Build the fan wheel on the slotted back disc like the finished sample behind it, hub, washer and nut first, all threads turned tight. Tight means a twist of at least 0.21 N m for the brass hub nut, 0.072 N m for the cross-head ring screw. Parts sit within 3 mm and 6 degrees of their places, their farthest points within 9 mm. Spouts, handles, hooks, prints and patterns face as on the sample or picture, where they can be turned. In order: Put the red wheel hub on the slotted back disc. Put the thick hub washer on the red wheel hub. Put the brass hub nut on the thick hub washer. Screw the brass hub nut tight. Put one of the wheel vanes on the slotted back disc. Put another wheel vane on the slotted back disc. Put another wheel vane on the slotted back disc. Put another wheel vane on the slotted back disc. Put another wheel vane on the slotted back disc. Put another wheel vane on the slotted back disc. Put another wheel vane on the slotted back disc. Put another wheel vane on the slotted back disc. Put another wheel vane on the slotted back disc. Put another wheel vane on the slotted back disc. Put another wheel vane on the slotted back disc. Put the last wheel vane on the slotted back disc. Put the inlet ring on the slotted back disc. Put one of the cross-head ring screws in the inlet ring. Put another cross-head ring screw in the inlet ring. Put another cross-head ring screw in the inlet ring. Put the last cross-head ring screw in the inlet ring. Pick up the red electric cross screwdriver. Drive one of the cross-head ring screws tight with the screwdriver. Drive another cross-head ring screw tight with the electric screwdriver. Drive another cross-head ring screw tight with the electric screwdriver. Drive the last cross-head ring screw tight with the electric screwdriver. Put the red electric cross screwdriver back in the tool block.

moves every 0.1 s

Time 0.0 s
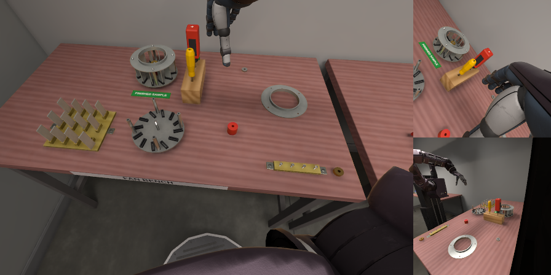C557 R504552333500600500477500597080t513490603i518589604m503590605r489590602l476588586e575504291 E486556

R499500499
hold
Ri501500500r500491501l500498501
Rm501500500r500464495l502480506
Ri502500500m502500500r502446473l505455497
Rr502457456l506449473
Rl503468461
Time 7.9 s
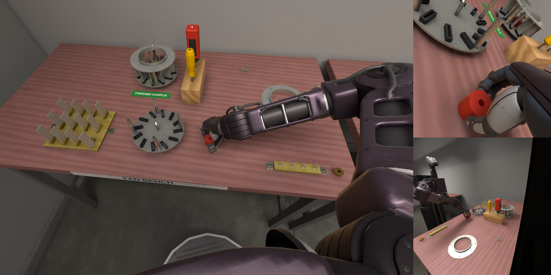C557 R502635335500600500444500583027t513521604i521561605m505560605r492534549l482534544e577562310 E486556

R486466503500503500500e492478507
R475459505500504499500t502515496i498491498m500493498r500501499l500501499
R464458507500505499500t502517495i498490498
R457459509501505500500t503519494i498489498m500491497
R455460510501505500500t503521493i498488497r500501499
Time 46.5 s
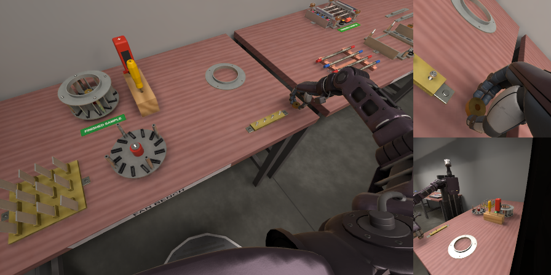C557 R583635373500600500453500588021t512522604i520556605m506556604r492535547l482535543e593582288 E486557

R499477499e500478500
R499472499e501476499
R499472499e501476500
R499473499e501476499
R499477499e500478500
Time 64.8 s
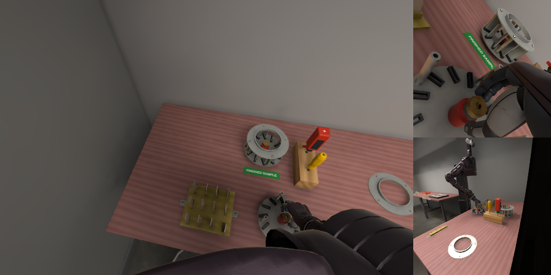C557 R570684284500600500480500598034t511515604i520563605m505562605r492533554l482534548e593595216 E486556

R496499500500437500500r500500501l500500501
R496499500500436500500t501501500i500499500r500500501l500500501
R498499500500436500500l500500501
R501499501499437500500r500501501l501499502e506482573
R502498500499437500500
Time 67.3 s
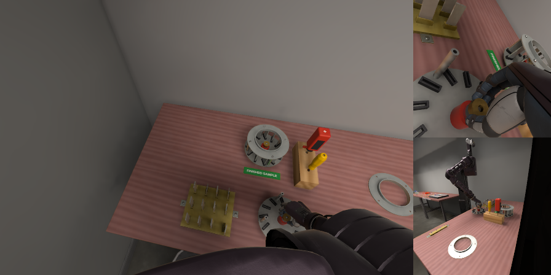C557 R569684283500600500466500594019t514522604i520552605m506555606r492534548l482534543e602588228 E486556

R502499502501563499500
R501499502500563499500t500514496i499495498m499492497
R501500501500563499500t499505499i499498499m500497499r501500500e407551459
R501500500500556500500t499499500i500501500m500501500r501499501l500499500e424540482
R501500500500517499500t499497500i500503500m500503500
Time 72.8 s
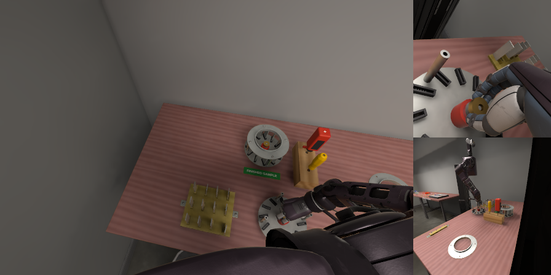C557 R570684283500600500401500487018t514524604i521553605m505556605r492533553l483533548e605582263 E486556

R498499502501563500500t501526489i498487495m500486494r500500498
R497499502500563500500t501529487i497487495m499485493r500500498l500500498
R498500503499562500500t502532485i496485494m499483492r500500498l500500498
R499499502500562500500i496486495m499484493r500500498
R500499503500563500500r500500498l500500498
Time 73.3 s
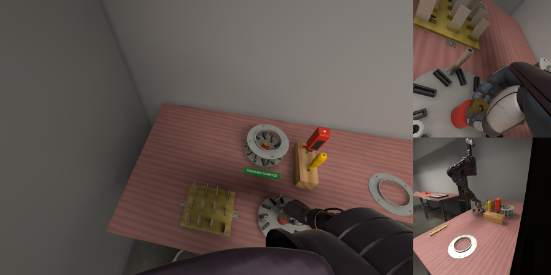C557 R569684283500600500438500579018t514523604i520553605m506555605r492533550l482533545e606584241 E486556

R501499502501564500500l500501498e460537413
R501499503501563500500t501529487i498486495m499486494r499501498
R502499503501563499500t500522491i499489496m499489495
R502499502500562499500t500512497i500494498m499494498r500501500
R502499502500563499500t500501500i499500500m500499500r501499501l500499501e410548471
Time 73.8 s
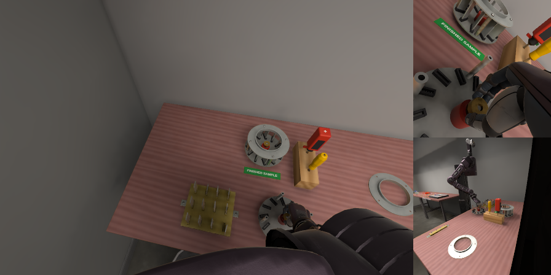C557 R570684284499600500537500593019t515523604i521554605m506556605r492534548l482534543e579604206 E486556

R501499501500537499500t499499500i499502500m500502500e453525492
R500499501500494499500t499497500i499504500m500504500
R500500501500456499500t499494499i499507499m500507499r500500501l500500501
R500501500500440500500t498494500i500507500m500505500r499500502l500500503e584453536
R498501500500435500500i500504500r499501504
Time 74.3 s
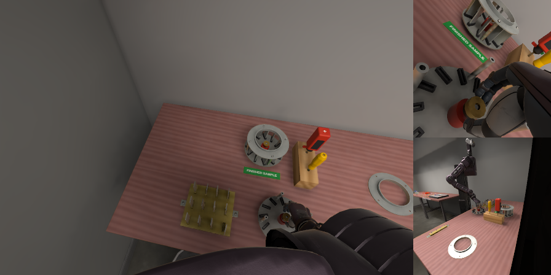C557 R570684284501600501506499600034t513516604i519562605m506563605r492533550l482533546e584601210 E486556

R496500500499436500500t499499500r499500503l500500501
R495499501499436501500t500501500r500500502l500500502
R497499500499436501500m500499500r500500502l500500502
R499500499500436501500
R501499499500436500500r500500502
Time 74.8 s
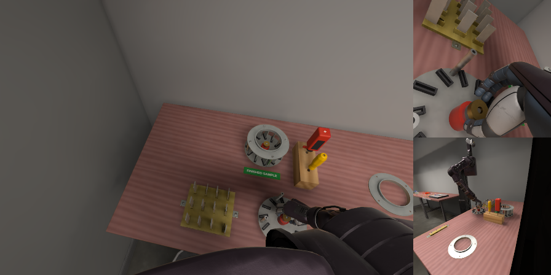C557 R568685283499600501417499556033t513516604i519562605m506562605r492533554l482533549e607584243 E486556

R503498499500435500500l500500501e500489561
R504498499499436499500
R503499497498435498500t499500500i501496500m500495500l501500501
R503499498499436498500
R504499499499461498500i500495500m500494500
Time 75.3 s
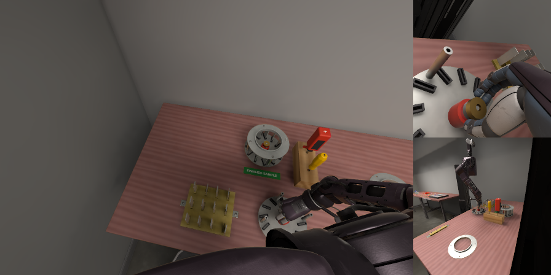C557 R569684283499600502409500458030t513516604i520559605m506558605r492533555l482533550e605583264 E486556

R502499499499505499500i500495500m500494500
R501499498499542500500i500495500m500494500
R500499499499559501500i500501500m500496500
R500500500500562500500t501509499i499497499m499496498r500501500
R500500501499563500500t502521495i498492497m499491495r500501498l500500498
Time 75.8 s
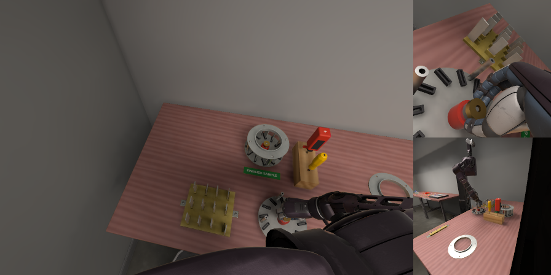C557 R569684284499600501404499528023t512518604i520554605m505553605r492534555l482533550e607580258 E486556

R500500500499563499500t503532489i498485495m499486493r500500497
R500500499500563500500t504533487i498486495m499486493
R500499498500562499500t505534486i498486495m499485493r500500498l500500498e476529412
R501499499500563500500t507534486i498486495r500500498
R500499499500563500500i498484494m500484492r500500498l501500498e442543421
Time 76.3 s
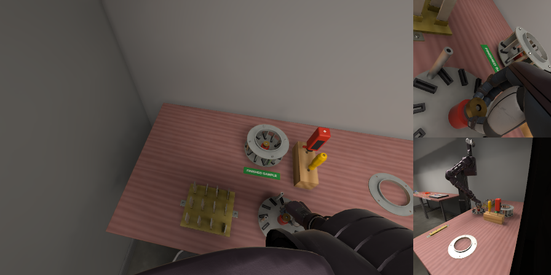C557 R570684284499600500475500597018t511521604i519553605m505551605r492534551l482533546e600591224 E486556

R500499499501564500500r500500498l501501498
R499499500500563499500t503517495i499491497m499491496r500500499l500500499e412550449
R497500499500563500500t499500500i499500500m496498500r500500501l500500501e409548471
R496500500500538500500t499498500i499502500m497502500e452526492
R497500501500495499500t500496500i500504500m499504500l500500501e515493505
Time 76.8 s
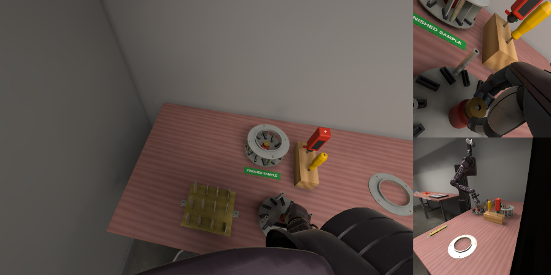C557 R571684284500600500556500583023t510520604i519556605m506554606r492533551l482534546e566611203 E486556

R498500501500457499500t501494500i500506500m499508499r500500501l500500501
R499500500500440500500t502495500i501507500m499509499r500500502l500500501
R498500500500436501500t502499500i501504500m499506500r500501503l500499502
R497500501500436500500m500502500l500499502
R496500501500436500500r500500502l500499502
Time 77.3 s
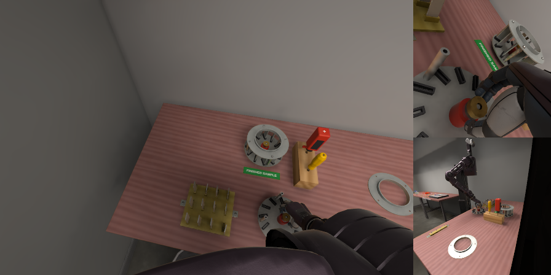C557 R569685284501600501465499594033t512516604i520562605m505563605r492534554l482533549e597593221 E486556

R497500501499436500500
R499499500499436501500l500500501
R501498500499437500500e509480575
R502498499500437500500
R502499498499437499500
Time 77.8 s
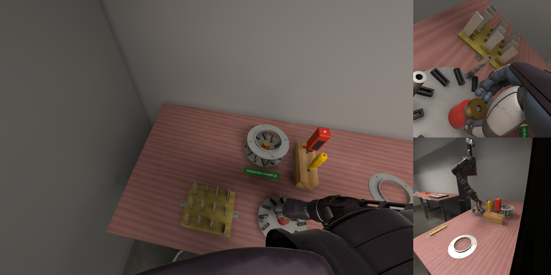C557 R569685283499600501401499517033t512516604i520562605m505562605r492534555l482532550e607581255 E486556

R502499499499436499500t500504500i500496500m500496500
R502499500499436499500
R502500500499449499500t500504500i500496500m500496500
R501500500499471499500t500503500i500496500m500496500
Rt500503500i500496500m500496500
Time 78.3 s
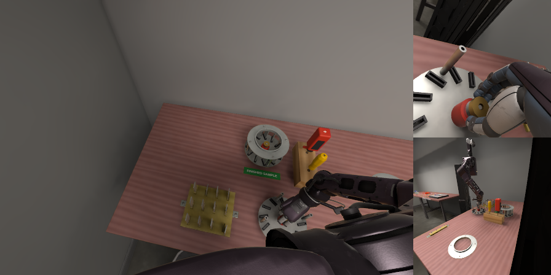C557 R570685283500600500418500443024t512521604i520557605m505558605r492534555l482532550e603585267 E486556

Rt500503500i500501500m500501500
Rt500503500
R499500501500504500500t501505499i499496499m500496499
R498500500500523500500t502517495i499488497m500488496r500501498l501501499
R497499500500545500500t503529488i498483495m500483494r500500497l501500498
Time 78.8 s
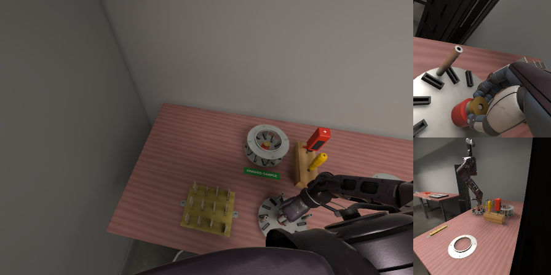C557 R570685283500600500409500458020t513523604i520555605m505557605r492534554l482533549e603584266 E486556

R498499501500559500500t504532485i498483494m499483493l501500498
R498499501501563501500t504533484r500500498l500500498
R498499502501563500500m499484493r500500498l500500498
R497499502500562500500r499500498
R497499503499562500500t502532485r499500498l501501498
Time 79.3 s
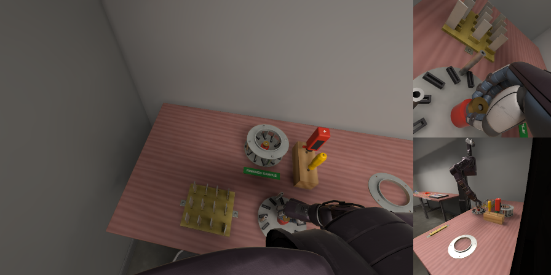C557 R569685283500600500417500556018t514524604i521553605m505555605r492534551l482533546e607581251 E486556

R498499502500562500500
R500499502501563500500i497486495r500501498l500500498e467535412
R500499502501563500500
R501499503501563499500
R501499503500562499500t501525490i497489496m500488495l500501499
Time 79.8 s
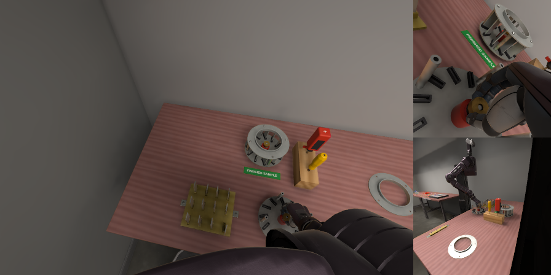C557 R570685284500600500506500600018t514524604i521553605m505556605r492534549l482533544e591597213 E486556

R501499502500563499500t500509498i499496499m500496499l500501500e408550461
R501499501500556500500t500499500i500501500m500501500l500500501e428538483
R501499501501517499500t499497500i501503500m499503500r500500501e488507499
R500500502501473499500t499496500i500505500m500505500
R500500501500444499500t499494500i499507500m500507500r500499503l500500501
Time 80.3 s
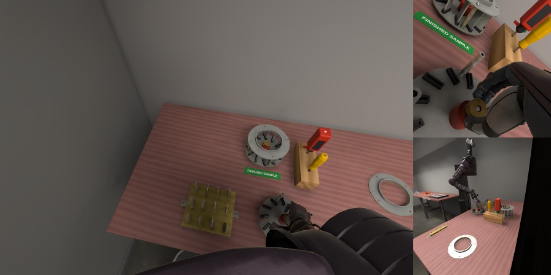C557 R571684284501600501536499593028t514518605i521558605m505560605r492534549l482533545e573608205 E486556

R499501500499437500500m500504500r500499504l500500503
R498500499499435500500m500501500
R496500499499436501500t499500500r500501503l500500503
R496500499499435501500r500500502
R498500499500436501500t500501500r500500502
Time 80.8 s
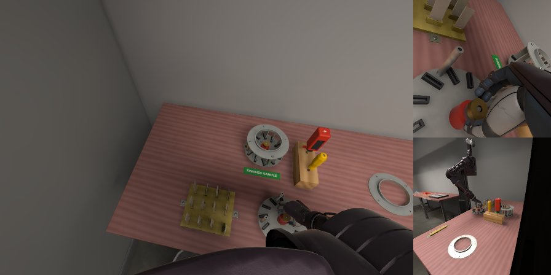C557 R569685284500600501438499579034t512516605i520562605m505562605r492534554l481533549e604588232 E486556

R500499499500435500500t500501500l501500501e515476579
R502498498500435500500l501500501
R503498497499436499500
R503498497498436499500i500496500m500495500
R503499497498436498500
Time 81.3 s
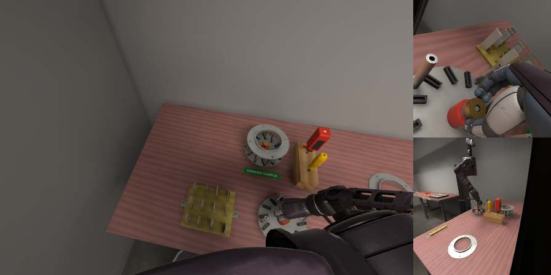C557 R569684283499600502401499486031t513516605i520560605m505560606r492534555l482533550e606582261 E486556

R504500498498443498500i500495500m500494500
R503500498499482499500i500495500m500494500
R502499498499526500500i500496500m500494500
R500499498499554500500i499500500m500494500
R501499500499561500500t500509498i499497499m500496498
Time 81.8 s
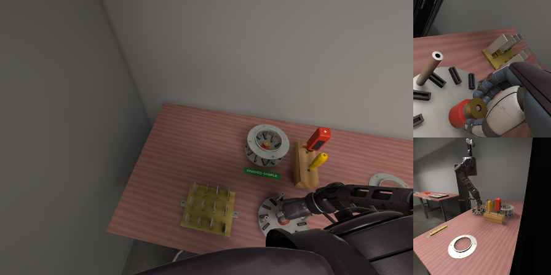C557 R569684283499600500400499497025t513517605i520556605m505553606r492534555l482533550e606582262 E486556

R500500500500562500500t502521494i499491497m499491495r500500498l500500498
R500500500500563500500t503531488i498486495m499487492
R500500499499563500500t505532487i498486495m499486493r500500497
R500499498499563500500t506533487i498486495m500486494l500500498
R500499499500563499500r500500498e468533412
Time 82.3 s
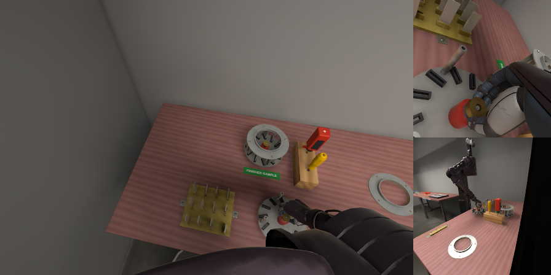C557 R569685284499600500446500584018t510522604i520553604m506551605r492534552l482533547e605586236 E486556

R500499499500563499500t507532486r500500498l501501498
R499499499500564499500i497485494m498484492r500500498l501501498
R498499499500563500500t505524491i498488496m498488494l500500499e419549440
R498499500501564500500t501508498i499496499m499496498r500500501
R498500500500556500500t499499500i501500500m501501500l500499501e424540482
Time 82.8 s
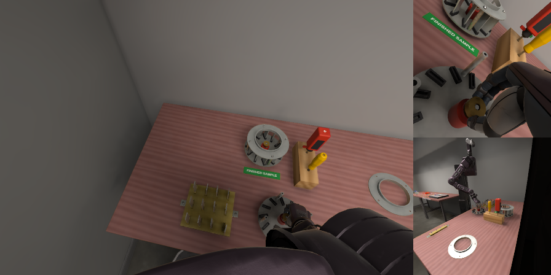C557 R570685284500600500546500589019t511521604i520554605m506552605r492534551l482534545e574607205 E486556

R497500501500517500500t499497500i500503500m501503500e485509499
R498500502500473499500t500495500i500504500m501504500l500500501
R499500501500445499500t502494500i500508500m500509499r500500502l500500501
R499500500500438500500t502496500i500505500m499509499l500500502
R497500500500436501500t502499500m498505500l500500502
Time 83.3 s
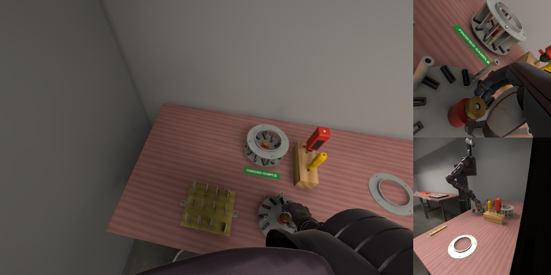C557 R570685284501600501495499600034t511515604i521561605m507563605r492533553l482533547e587599212 E486556

R496500500500436501500i499501500r500500502l500500502
R497500500500437500500t501501501m499499501
R498499500500436500500l500500501
R499499500499437500500m500499500r500500501l500500501e515476580
R501498500499437500500t500501500
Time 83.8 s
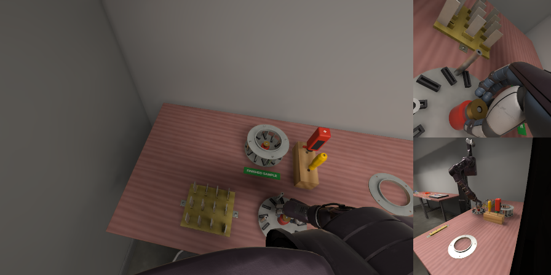C557 R569685283500600501411499546034t512516605i520562605m505562605r492533555l482533549e607583247 E486556

R502499499499437500500
R503499498499436499500t500506500i500496500m500495500
R502499498499436499500
R502499500499440499500t500505500i500496500m500495500
R501500501499460499500t500505500i500496500m500495500
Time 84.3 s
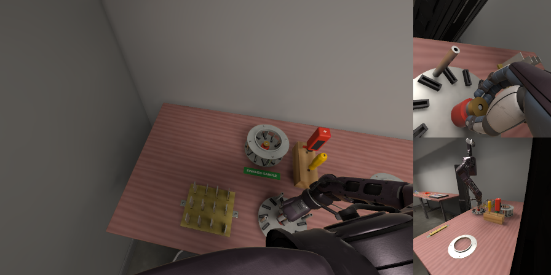C557 R570685283499600501413500451024t513521605i520558605m505558606r492533555l482533550e604584265 E486556

R500500501499480499500t500499500m500499500
Rt500505499i500498500m500496499
Rt502519494i499492498m500490496r500501498l501500499
Rt503531487i498485495m499484493r500500497l501500498
R499500500500513500500t504532485i498483494m499482492
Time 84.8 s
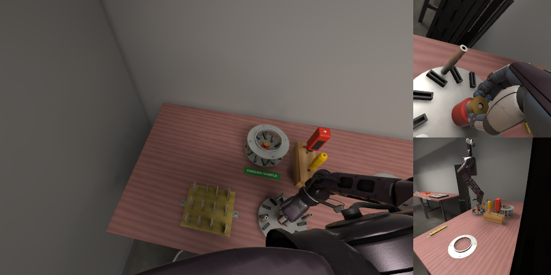C557 R570685283500600500418500443019t512525604i520556605m504557605r492534553l482533548e603585268 E486556

R498500499500535500500t504532485i498483494m500480491r500500498l500500498
R497499499500553500500t503524490i498487496m501485494r500500498l500500498
R497499500501561500500t503526489r500500498
R497500500501563500500t504530486i497486495m498484493r500500498l500500498
R497500501500563500500t505534484i497485495m499483493r500500498
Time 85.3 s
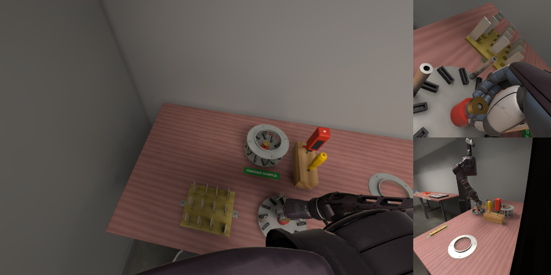C557 R569685283500600501404500528018t512524604i521555605m505555605r492534550l482533545e606581259 E486556

R497500501500563500500r500500498l500501498
R498500502500563500500r500501498
R499499502500564500500e476530412
R500499502500564500500
R500499502501564500500
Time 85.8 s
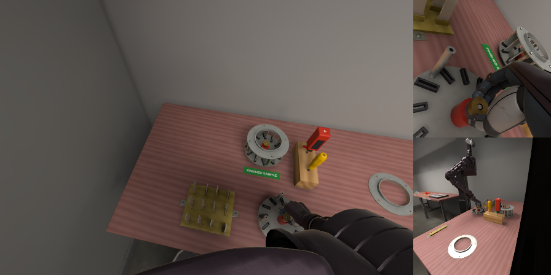C557 R569685284500600500475500597018t512524604i521554605m506555605r492534548l482534544e600591225 E486556

R500499502501564500500t507534484m499484492r499501499l500501499e424549431
R500499502501563499500t503519494i498493498m499491497r500500499
R500500502500563499500t499500500i500499500m500499500r500499500l500500501e410547473
R500500502500539500500t498498500i500502500m500502500r500500501l500499501e450526491
R500500502500494500500t498496500i500504500m501504500
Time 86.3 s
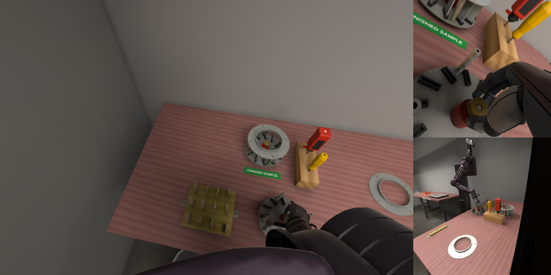C557 R571685284500600500557500582023t511521605i521556605m505557606r492534548l482534544e566611204 E486556

R500500501500456499500t500493499i500508499m500507499r500500502l500500501e568465517
R500500500500439500500t501494499i499505500r500498502l501499502
R499500499500436500500t501496499m500503499r500498503l501498503
R497500500500436501500t501500500r500500504
R496500500500436500500m500499500l500499502
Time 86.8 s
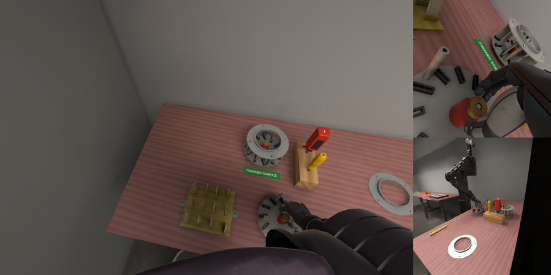C557 R569685284500600501465499594034t512515604i520562605m506563605r492533553l482532547e597593220 E486556

R497499500499435500500r500501503
R499499499499436500500r500500502l500500501
R501499499499436500500t500501500l500500501e509480576
R502498499499437500500l500500501
R502498498499436500500l500500501
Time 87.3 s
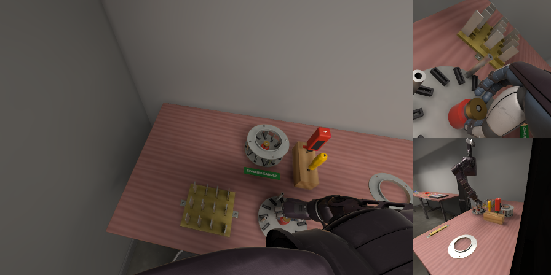C557 R569685283500600501402499518033t512516604i520562605m505562605r492533555l482532549e607581255 E486556

R503498497499436499500t500504500i500495500m500496500l500501501
R503500498499436499500
Rt500504500m500496500
R500500500499505499500t500504500i499495500m500496500
R499499499499543500500i499500500m500496500
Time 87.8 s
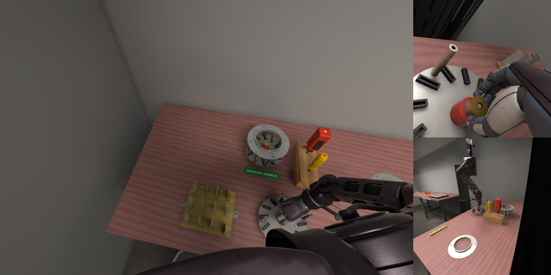C557 R570685283500600501405500468023t512521604i520557606m505557605r492533555l482533550e604584265 E486556

R499499499500559500500t500503500m500495500
R499500500500563501500t501506499i499496499m500498499
R498500500500563500500t503519494i499489497m500493497r500501498l500500499
R498500499499563500500t505531487i498484495m499488494r500500497l501500498
R498500499499562500500t506534484i498484494m499487494
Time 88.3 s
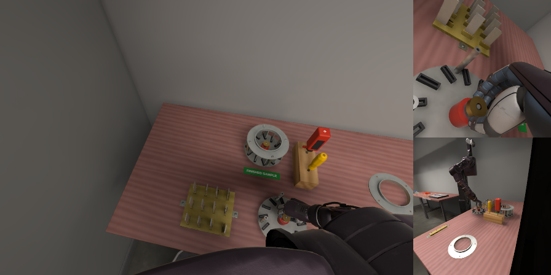C557 R569685283500600500423500564018t509522604i519554605m505553604r492534553l482533548e607582248 E486556

R499499499500563500500t508535484i498483494m499487494r500500498l501500498e476530412
R499499499501563500500r500500498l500500498
R499499500501564499500t510533485r500500498
R498499500501564500500r500500498l500500498e423549430
R498499501501563500500t505518494i498491497m500493497r500500499l500500499
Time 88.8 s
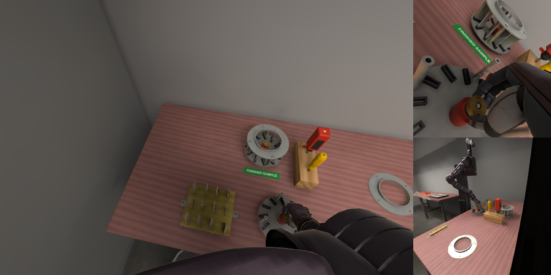C557 R570685284500600500517500599017t510524604i521555605m505553604r492534550l482533546e586600211 E486556

R498499501500563500500t499500500i500499500m500499500r500500501l500500501e412546473
R497499502500538499500t499498500i500502500m500502500e454525493
R498499503500494499500t499496500i500503500m500504500
R499500502501456499500t501493500i500506500m500507500r500500501l500500501
R500500500500441500500t504494500m500507500r500500502l500500501
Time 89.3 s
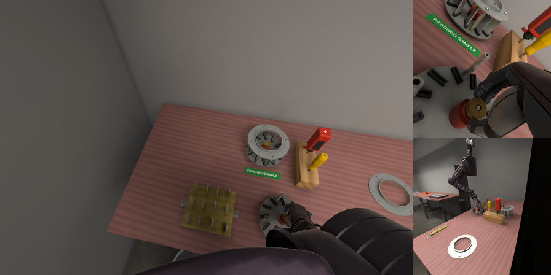C557 R571685284501600500525499597030t509517604i521560605m505559605r492533552l482533547e577606206 E486556

R498500500500437501500t503497500i499503500m500504500l500500501
R497500501500437501500l500500501
R496500501500437500500t501501501m501500501r500500502l500500501
R497499501500436500500l500500501
R498499500500437500500t501501500r499500502l500500502
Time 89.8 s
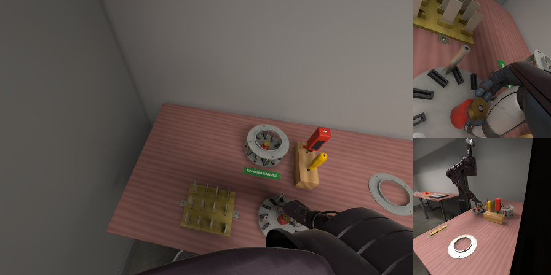C557 R569685283500600501430500571033t512516605i520562605m505562605r492533554l482533549e605586236 E486556

R500498500500436500500e509481574
R502498500499436500500
R502498498499437500500
R502499499499437499500t500505500i500495500m500494500
R501500499499436499500
